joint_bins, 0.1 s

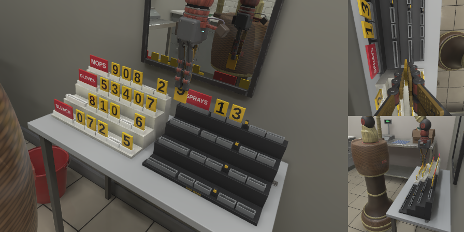R joints -2 26 31 85 2 37 -105, 633 28 1023, 0 2 -100, -96 -26 0, 5. Torso joints 389. Base. Camera 131 -399 1272, 65 58 -49, 71 -69 13

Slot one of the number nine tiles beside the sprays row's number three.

134 132 124 121 128 135 123 0 128 128 128 128
